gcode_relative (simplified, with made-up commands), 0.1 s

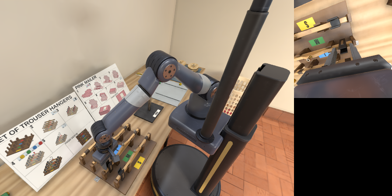R 203 559 102, 0 1 -100, -27 96 1, 43. Base. Camera -173 708 776, 55 -58 -60, -71 -71 4

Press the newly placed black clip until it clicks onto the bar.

G91 G1 X0.0 Y-2.4 Z6.0 A-0.7 B0.3 C0.0 S68.0
